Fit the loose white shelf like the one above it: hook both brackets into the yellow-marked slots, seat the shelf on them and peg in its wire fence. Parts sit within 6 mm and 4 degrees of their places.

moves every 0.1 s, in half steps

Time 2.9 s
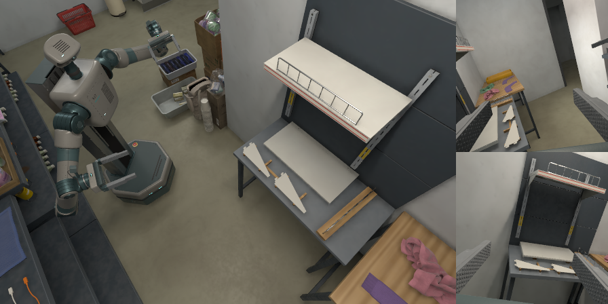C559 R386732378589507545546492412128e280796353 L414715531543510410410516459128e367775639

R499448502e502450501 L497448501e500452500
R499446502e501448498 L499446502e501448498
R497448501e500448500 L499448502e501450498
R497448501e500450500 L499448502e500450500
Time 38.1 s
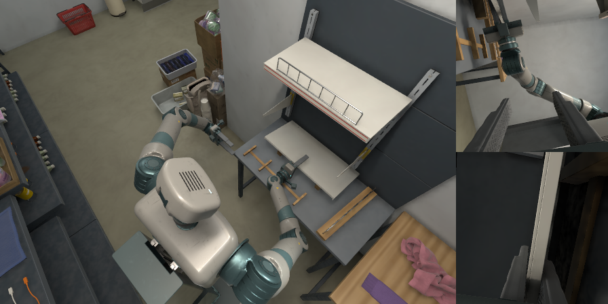C559 R603807422577510563492599494013e560775298 L497794429563488423493401509065e426733437

R499478494
R499482497508498491500
R499484497509500489500
R500488496510500487500
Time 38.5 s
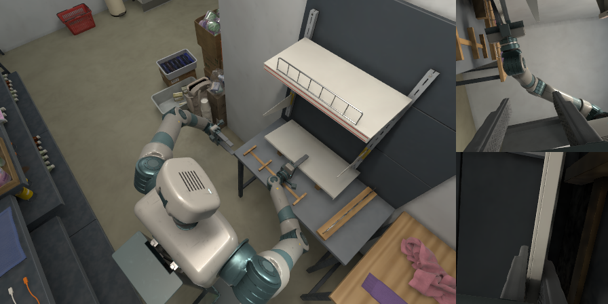C559 R602805422577508563494600495013e560775297 L497794429563488423493401509065e426733437

hold
hold
R498488496507500493500
hold
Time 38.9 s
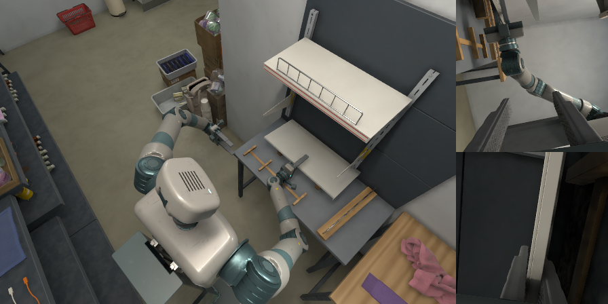C559 R602805421577506563496600496013e560775298 L497794429563488423493401509065e426733437

hold
R500488496508500491500
R500488496
R493488489
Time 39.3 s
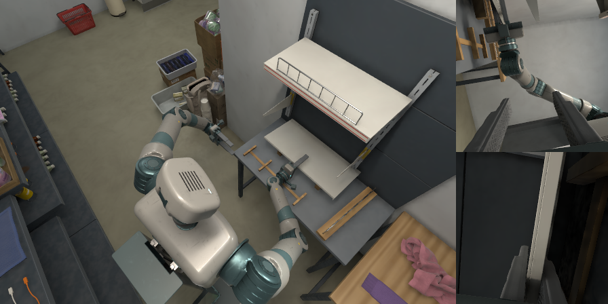C559 R602805421577505563496600497013e560776298 L497794429563488423493401509065e426733437

R479486477504502493500
R461476464507500493500e502510473
R450460455512500488500
R438450441514496485500
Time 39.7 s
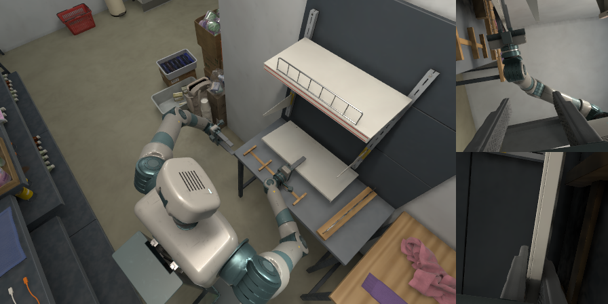C559 R598804418578505563496600496013e560778293 L497794429563488423493401509065e426733437

R428454423514494485500
R419462410510490487500
R415466401512490488500e505520412
R414468400511490490500
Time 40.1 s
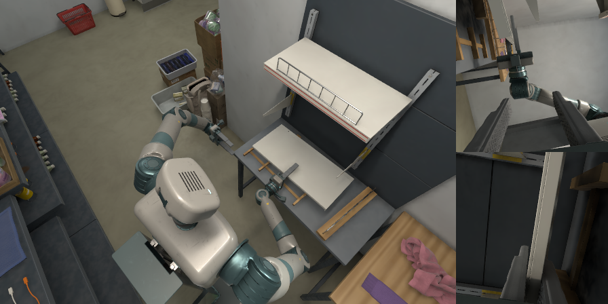C559 R584798404575500566500600500013e560782278 L497794429563488423493401509065e426733437

R414468400511490490500
R415470401509486489500
R416470399512482488500e510502407
R423470399512474488500e529488398
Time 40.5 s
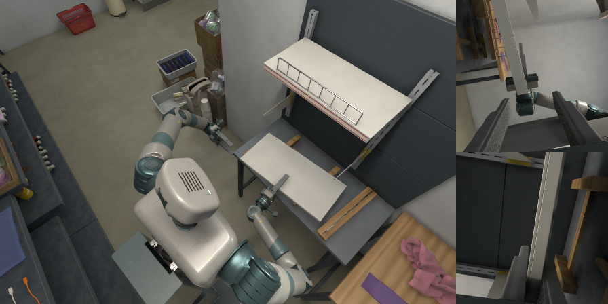C559 R566794384568497573503600502013e560784260 L497794429563488423493401509065e427733437

R435470399511464490500e553468391
R454474411510456492500e574448391
R475478426510454492500e585432404
R492482444510454492500
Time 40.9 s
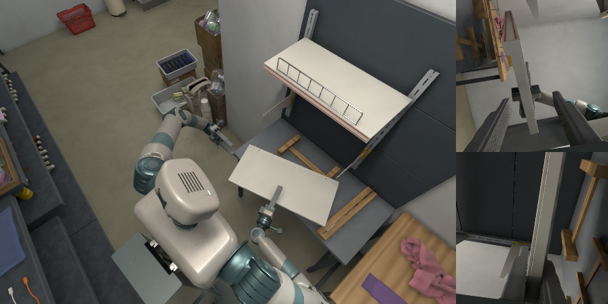C559 R556790368545494589503600506013e573775240 L497793429563488423493401509065e427733437

R504484455510454492500
R510484464510454495500
R514486466510454495500
R514486469510456495500 L507496488
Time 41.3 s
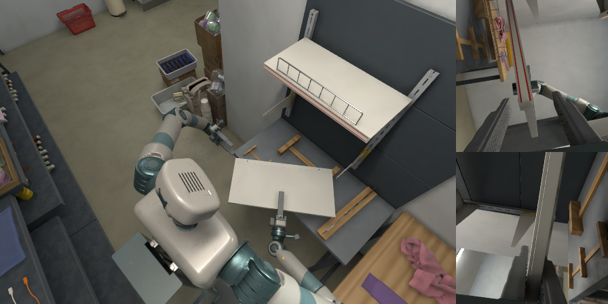C559 R557789361513492599501600508013e589759229 L497794429563488423493401509065e427733437

R514486469508456495500 L522496469
R515486472508456495500 L543498445
R514486473508454498500 L563498421
R515486476510454499500 L575498405
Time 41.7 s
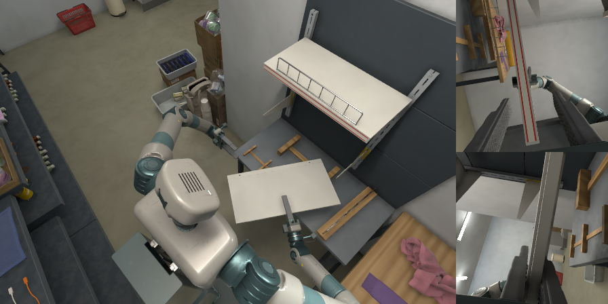C559 R559788356480492598500600508013e600743228 L504794420563488423493401509065e428731438

R514484478510456499500 L581496399
R512482481512456500500 L582496398
R510482483511456502500 L582496398
R508484486510460504500 L571498407
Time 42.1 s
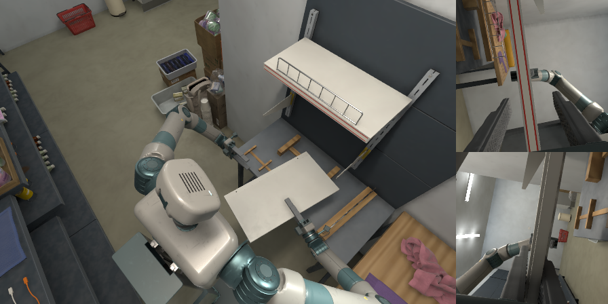C559 R561788352453492588499600508013e609731237 L518793404563488423493401509065e433730438

R506484490510468504500 L557498427
R501486494510482504500 L536498452
hold
R498486499 L504498490
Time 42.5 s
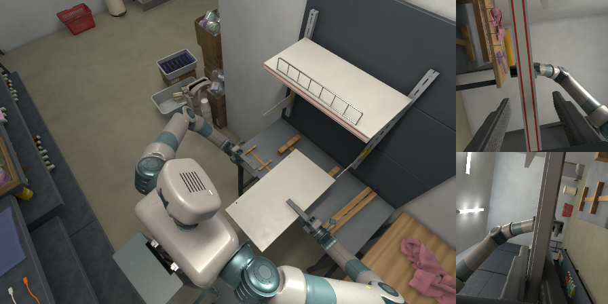C559 R562787351436493577499600508013e611727243 L528793392563488423493401509065e437731437

R498486499509500512500
hold
R497490501509498512500
R497492501508502510500
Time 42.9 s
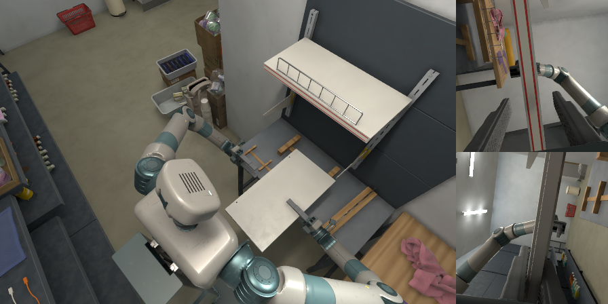C559 R563787351436491577496600509013e611728244 L528793392563488423493401509065e437731437

R496490500507502511500
R497488498508500510500
L497496498
R497490501
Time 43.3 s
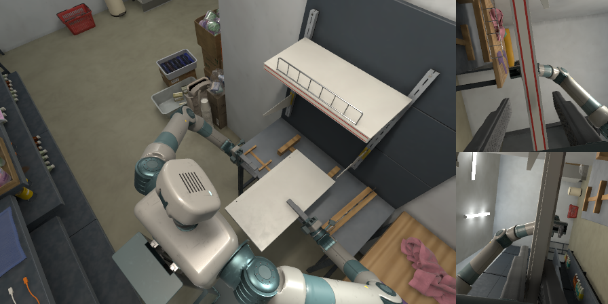C559 R562787350437489577493599509013e611729244 L528793392563488423493401509065e437731437

R497492501507500507500
hold
hold
hold
R496488500 L497498498
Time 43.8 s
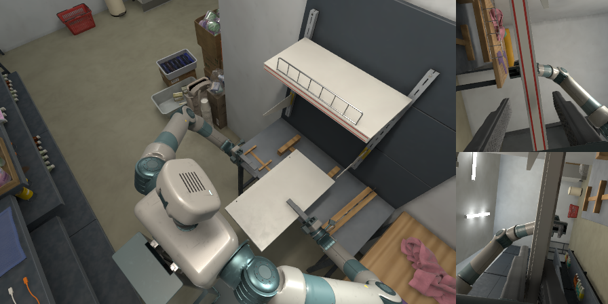C559 R562787351437489577493599509013e611729244 L528793392563488423493401509065e437731437

R494486501509500508500 L496498500
R494486501
L496498500
hold
R497488498
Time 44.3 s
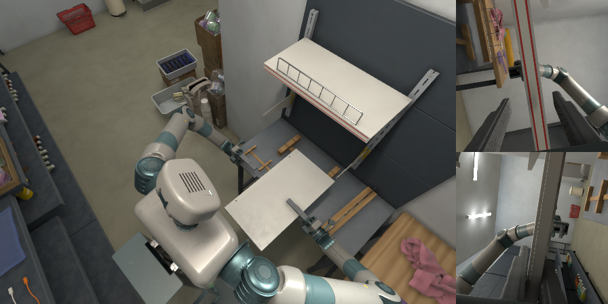C559 R562786351437488577492599509013e610729244 L527793392563488423493401509065e437731438

hold
hold
L508496486497500498500
L524490468494500494500
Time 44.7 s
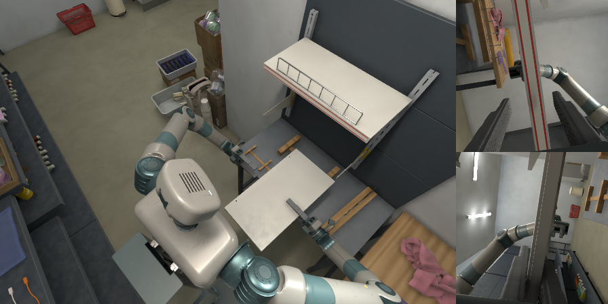C559 R562786351437488577492599509013e611729244 L528793391563488423493401510065e437731437

L543484445489500491500
L558480428486498489500
L564476419486498489500
L563472421489498491500
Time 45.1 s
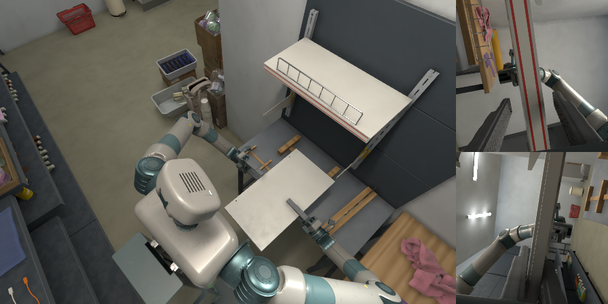C559 R562786351437488577492599509013e611729244 L538790380562478425486402517065e444737433

L557470427491500492500
L553470432493500493500
L548472438494500494500
L540474447
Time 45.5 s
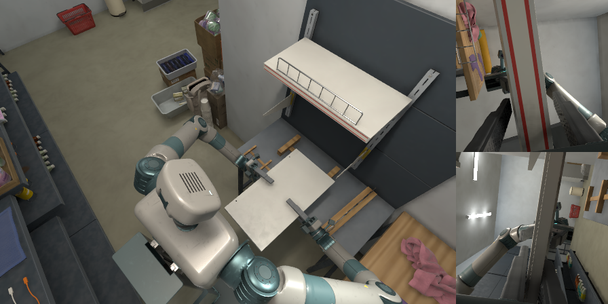C559 R562786351437488577492599509013e611729244 L548785367561471426482404522065e452741430

L525482464497500498500
L512490481
R496490500
L497498501500498500460
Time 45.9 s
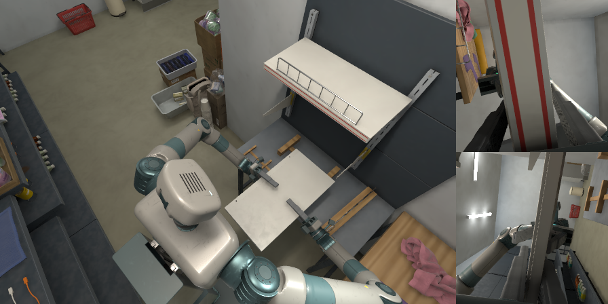C559 R562786351437488577492599509013e611729244 L552783362560470426481405524065e455742428

L496498500500498500460
L496498500500500500460
L496494500501500498490
L496496500499500497490
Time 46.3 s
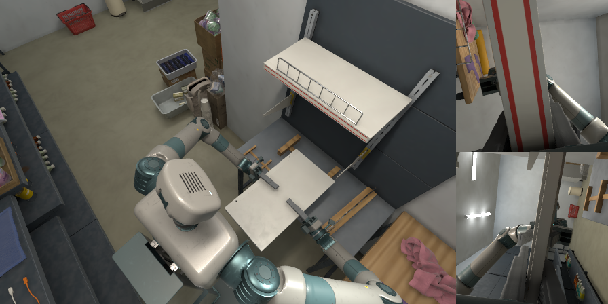C559 R562786351437489577493599509013e611729244 L552784363561471426482404523036e454741429

L496496500499500497490
hold
hold
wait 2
R498494499500500500540
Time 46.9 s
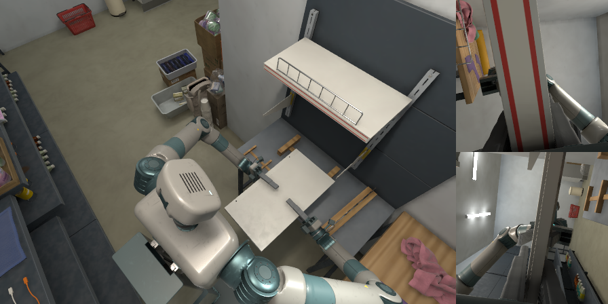C559 R562786351437488577493599509013e611729244 L552784363561471426482404522036e454741429

R498494499500500500540
R497496498502500501540
R497498498504500505540
R497496498504502505540
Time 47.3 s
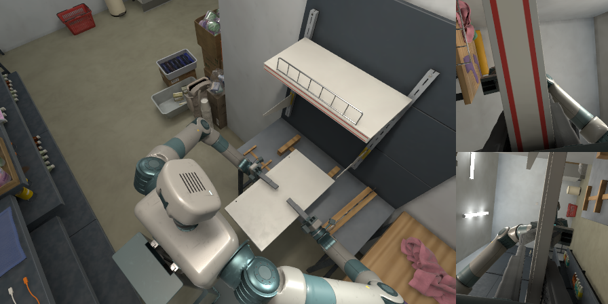C559 R562785351437489577493599508037e611728244 L552784363561470426481405523036e454742428

R497500498503502502534
hold
R498498499500500500500
hold
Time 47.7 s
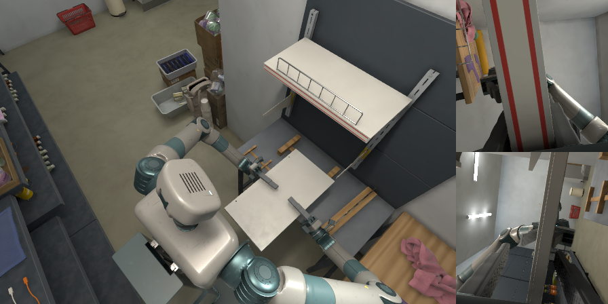C559 R562786351437488577492599509071e611729244 L552784363561470426481405523036e454742428

hold
R500498493 L498490499498498499500
R514498478 L493482503500488500500
R532498456 L489472507500478500500
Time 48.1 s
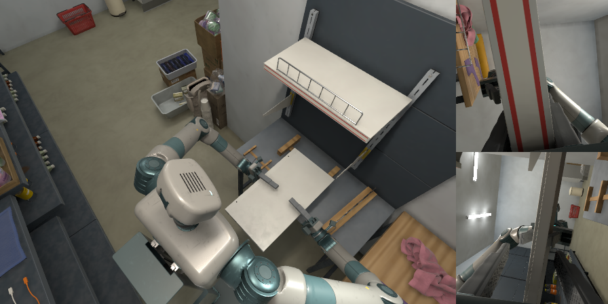C559 R564786348437488577492599509071e611728243 L552783363565470430480404522036e453742429

R552498431 L483458513500466500500
R568498413 L478448517498458499500
R576498403 L478440517499454497500
R580494404500504500500 L478438517498452496500
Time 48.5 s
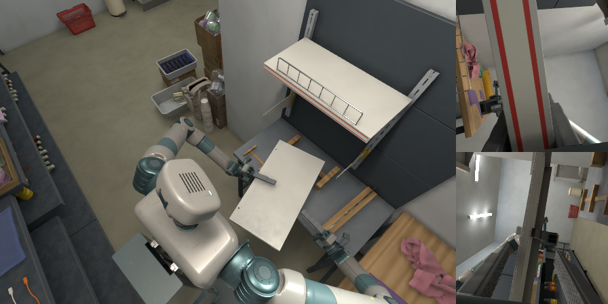C559 R577786333438488577493599509071e611724234 L549775366582471451475404514036e434744431

R583488408500514500500 L481440516498452496500
R582480416498526499500 L481442516497452498500
R573472430497534501500 L481442516497452498500e427552458
R567468445497540501500 L482440515498454496500
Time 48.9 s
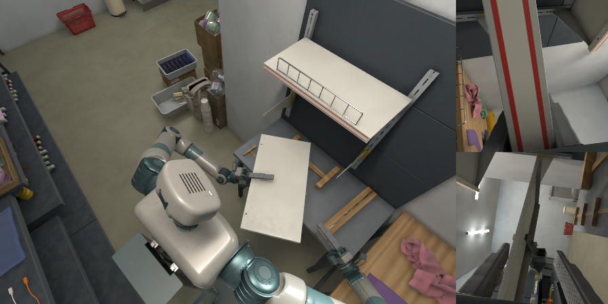C559 R591782318451489587494599509071e609718220 L546766370594470481471404505036e416754424

R562466453497544501500 L482442515498454496500
R561468458497544501500 L483442516499452497500
R559468457497544501500 L486442515499452497500
R557468460497544501500 L486442515500452496500e509556442
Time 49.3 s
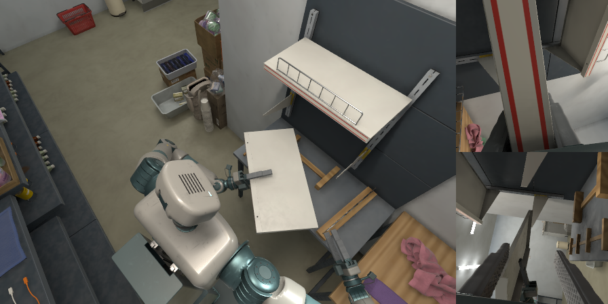C559 R603777310477491597496600508071e603711205 L544756373595470512471405495036e409765414

R552468469496544500500 L488442516499454494500e527556441
R542468486496544500500 L493444519498454496500e541556441
R526470507497540501500 L506448532499454497500e560552441
R511474528498536499500 L526454549499456497500e574540452
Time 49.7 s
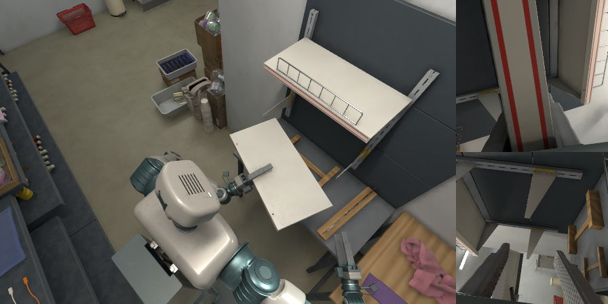C559 R610771308503493600498600507071e599705195 L544748378586469542473405486036e416776402

R500476549498534499500 L556468569499468497500e582518477
R494478564497534501500 L578484583499480497500e581498505
R485478575497534501500 L588494589500490500500e574484524
R479478581497534501500 L589498592500492500500e572478528
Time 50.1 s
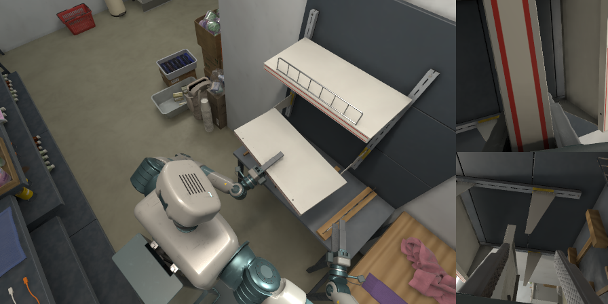C559 R610768321525495597499600506071e600707198 L558746393579469553474405483036e430778399

R477476584497534501500 L590498590500492500500e571476525
R475478583497534501500 L590500590501492498500e574474522
R477480584497534501500 L591500589502494501500e576474518
R477480584496536500500e527572608 L591500589502494501500e577472517
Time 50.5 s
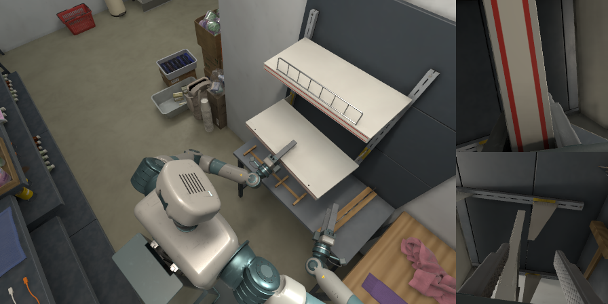C559 R606764336545496589499600504071e604717210 L576747410576468557475405481036e443774403

R475480586496536500500e524574625 L591498589500494500500e579470513
R474480585496534500500e517576637 L584498585500494500500e577468508
R475480583496534500500 L568498570500494500500e565472505
R474478580498534499500 L548496548e549478504
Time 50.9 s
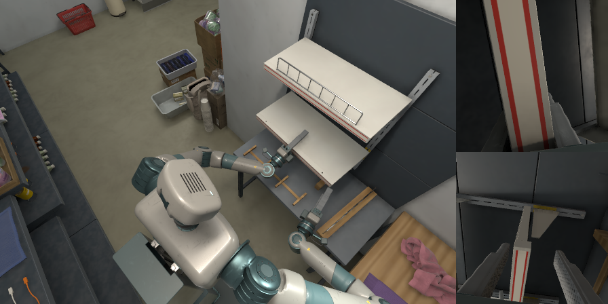C559 R603761352563499577500600502071e608731233 L591749424574468560475405480036e457769404

R473478575498532499500 L524494526e528486503
R474480566497528501500 L505490510500500500500e512492503
R479482553497524501500 Le505496503
R483486539498518499500
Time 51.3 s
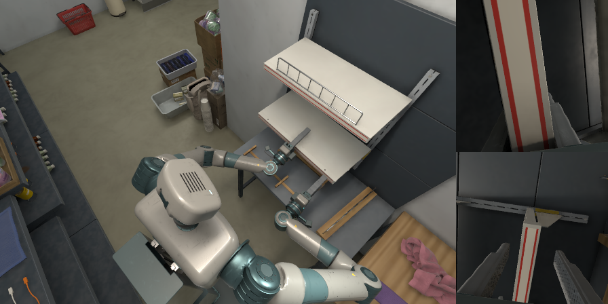C559 R599758364576500566500600500071e605742257 L593749427573469560476405480036e460767404

R489492522
hold
hold
hold
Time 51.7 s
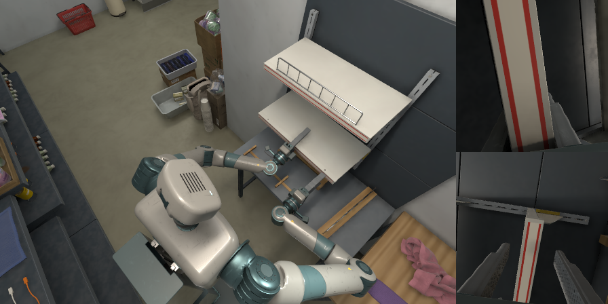C559 R598758366577500563500600500071e604744263 L593749426574469560476405480036e460767404

R497496498 L498492499
hold
hold
R497498501
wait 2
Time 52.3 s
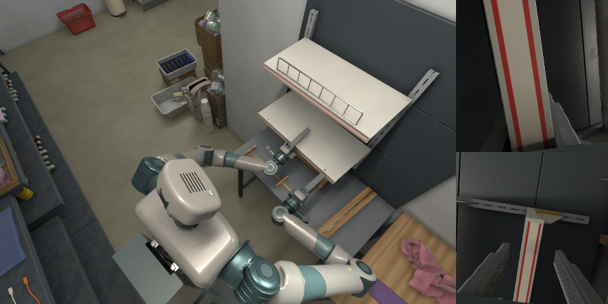C559 R598758366577500563500600500071e604744263 L593749427574469560476405480036e460767404

R497498498
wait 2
L500496504500498500500
L503498511497496501500
L507500516497496501500
L508500514497496501500
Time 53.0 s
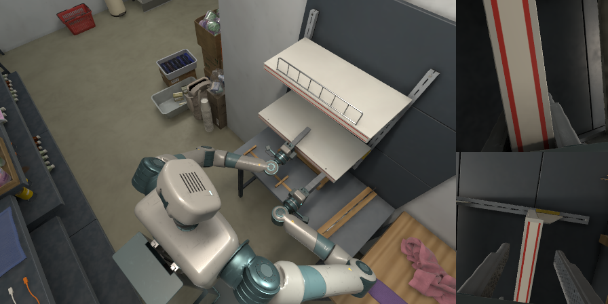C559 R598758366577500563500600500071e604744263 L594749428572470562477405481036e461767404

L504506509497498501500
L500514504
L496518500
L497520498
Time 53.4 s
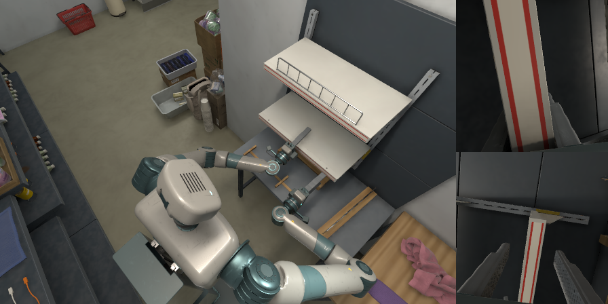C559 R599758366577500563500600500071e604744263 L595753430572471563477404482036e462768402

L497518498
L498512499
L498504499
L497498501
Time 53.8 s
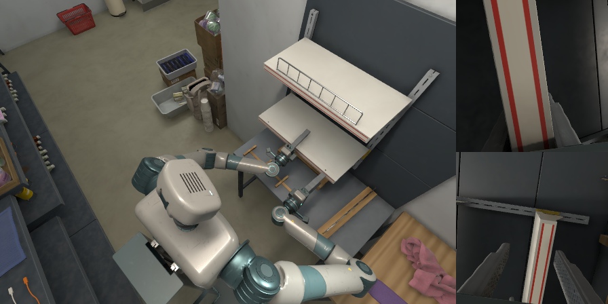C559 R599758366577500563500600500071e604744263 L595756429572471563477404481036e462769401

hold
hold
L496498500499500502526
hold
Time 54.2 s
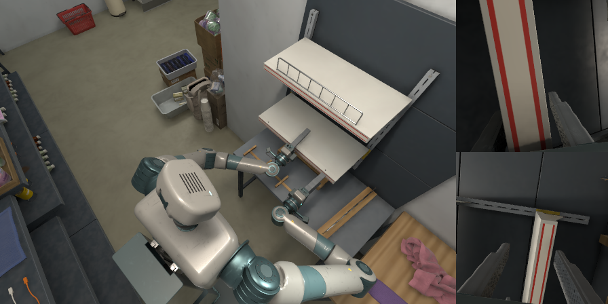C559 R598758366577500563500600500071e604744263 L595756430572471563477404481062e462769401

L497504498
hold
R494500494502502504489 L489506491
R486500484508504510500 L473510479e482508498
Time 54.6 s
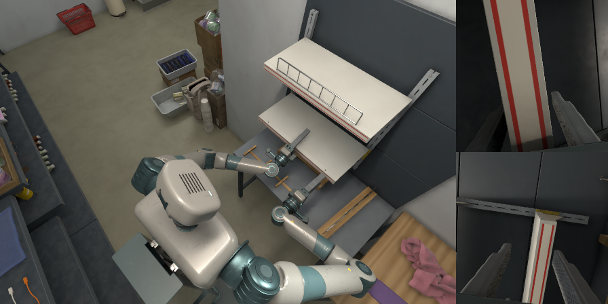C559 R598758365578500563499600501060e603745263 L594757429572471563478404482062e462769401

R489506477513508517491 L451516461e466518493
R503516472518510525500 L433522445e451526489
R523526474521512531500 L421528433e442534481
R537530474522514532500 L419530429e439534477
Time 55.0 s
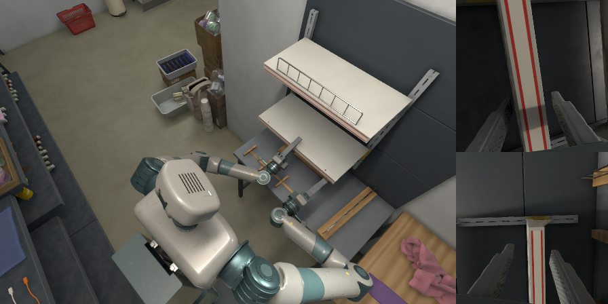C559 R600762361581507558483598513057e602748260 L582762419572472563478404482062e453773399

R542534477524514534496 L416528430e436532477
R543534475524514534500 L414526433500502500500e432528481
R542534477524514534500 L413514454496508507506e417512505
R541532476523514535500 L416492488493516515500e399482546
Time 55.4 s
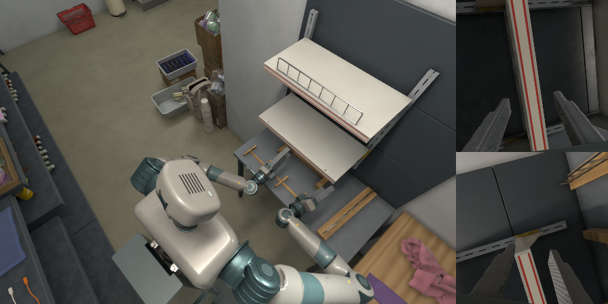C559 R607767357583514553467590528053e601749254 L569766408574474562480404483068e439779397

R541534478523514535497 L422470520491524523506e390448583
R541534478523514535500 L428458540490528527500e391418605
R541534478524514534500 L434452546489530529506e397396610
R541532476524514534500 L436448547488530528500e401378608
